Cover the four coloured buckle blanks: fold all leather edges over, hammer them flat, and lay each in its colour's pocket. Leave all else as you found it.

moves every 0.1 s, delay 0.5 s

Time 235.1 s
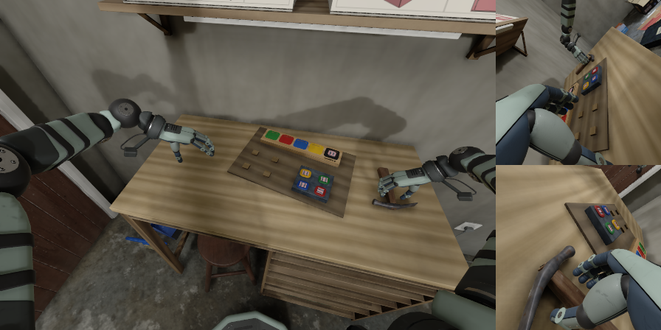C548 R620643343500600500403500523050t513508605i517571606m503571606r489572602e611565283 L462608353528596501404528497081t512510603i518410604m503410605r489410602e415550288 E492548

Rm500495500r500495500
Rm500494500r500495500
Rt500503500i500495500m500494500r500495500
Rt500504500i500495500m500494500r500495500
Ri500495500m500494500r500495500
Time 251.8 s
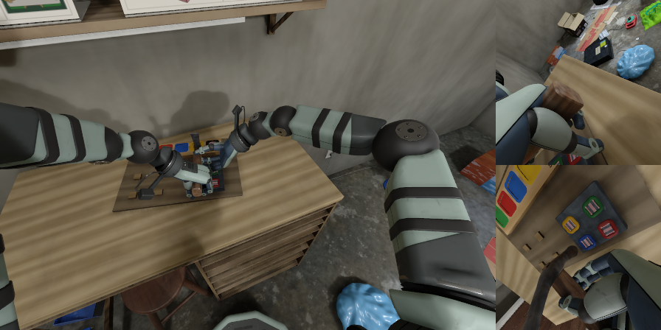C548 R466603351401500486499600501016t513525604i516553605m503554604r489554603e566559311 L469618326499600496402498480000t513475606i518469580m505464564r492467562e435522276 E492548

Lt501495486i499499503
Lt501499491i499496505
Lt501504498i498491509m500500497
Lt501506500i498489511
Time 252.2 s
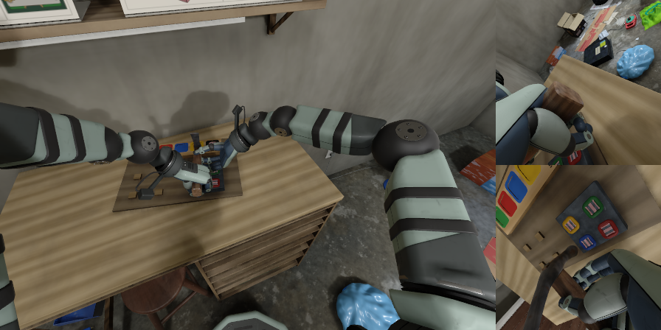C548 R466603351401500486499600501016t513525604i516553605m503554604r489554603e566559311 L469618326498600496402498480000t514466597i519473581m505464564r491467562e435522276 E492548

Lt501506500i497489511
hold
Lt501502499
Rt507531486i501478490m501491496
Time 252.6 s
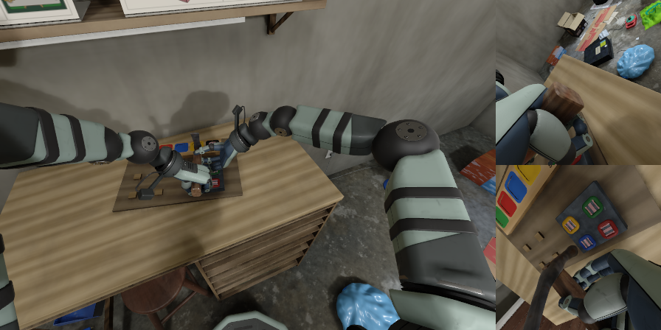C548 R466603351401500486500600501016t513525604i516553605m503554604r489554603e566559311 L469618326498600497402498480000t514468589i520475578m505464564r492467562e435522276 E492548

Rt503515496i501490497m500496499r500497499
Rt500499500i499500500m499500500r500501500
Ri498501500m500501500
Ri499501500r500501500
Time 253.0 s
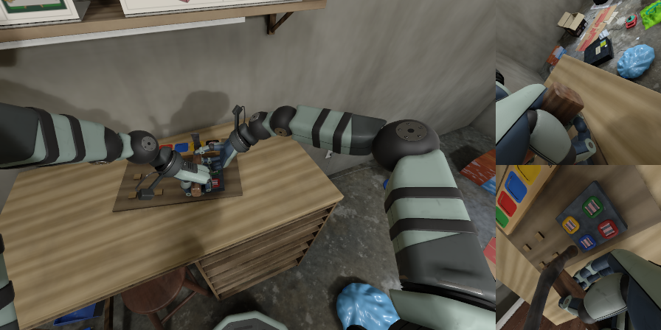C548 R466603351401500486500600501016t513525604i516553605m503554604r489554603e566559311 L469618326498600497402498480000t513475591i519470583m505464564r492467562e435522276 E492548

Rt501500500m500501500
Rt501499500i500501500m500501500r500502500
Rt501494499i499505499m500506499r500505499
Rt500491500i500510499m500509500r501508499
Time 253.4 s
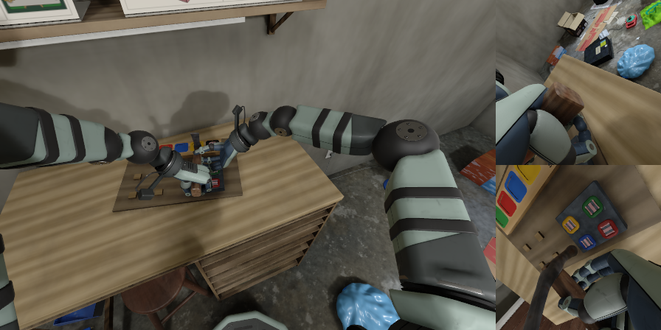C548 R466603351401500486500600500020t512522604i516554606m502555605r488556603e566559311 L469618326498600497402498480000t513475591i519470583m505464564r492467562e435522276 E492548

Rt500490500i501511499m500511500r501510499
R500500499i502508500
Rm501504500
Rm501500500r500501500
hold
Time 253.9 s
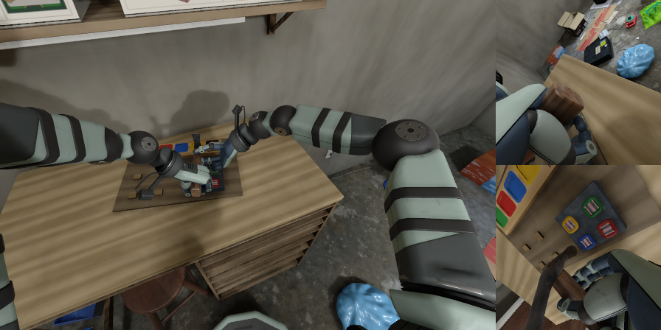C548 R466603351401500486500600500026t513520604i515558605m503559605r488560602e566559311 L469618326498600497402498480000t513475591i519470583m505465564r492467562e436522276 E492548

hold
R508499499
R518499501
R529498503
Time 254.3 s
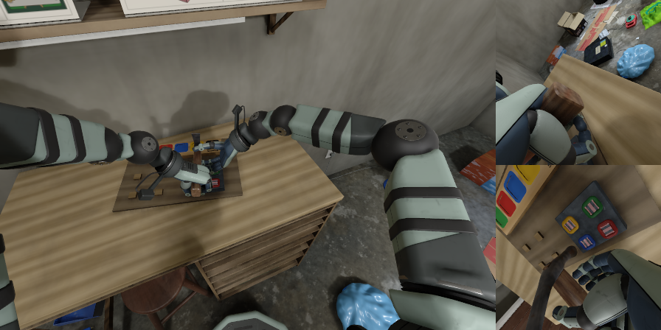C548 R466603351401500486500600500044t513511604i517567605m503568605r489568602e566559311 L469618326498600497402498480000t513475591i519470583m505465564r492467562e435522276 E492548

R536497505
R536493506502496499500
R532490507505489498500
R526486509507485498500
R523485509507483498500
